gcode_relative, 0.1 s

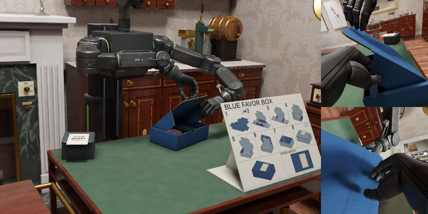R 529 -10 209, 46 2 -89, 12 99 8, 27, tips 13 20 105, 18 58 106, 4 59 105, -10 59 102, -23 60 92. L 512 98 115, -47 -40 -79, -24 92 -32, 0, tips 13 -34 104, 17 -44 105, 3 -44 104, -10 -39 101, -23 -41 92. Base. Camera 1531 -1125 556, -70 67 -26, 68 73 4

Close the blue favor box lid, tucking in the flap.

T1 G91 G1 X3.8 Y2.0 Z-0.4 A0.0 B0.2 C1.7 S25.9
T2 G91 G1 X0.3 Y0.5 Z0.6
T2 M100 (thumb) 0.5 4.7 2.5
T2 M100 (index) 0.5 -4.3 2.4
T2 M100 (middle) -0.4 -3.3 2.3
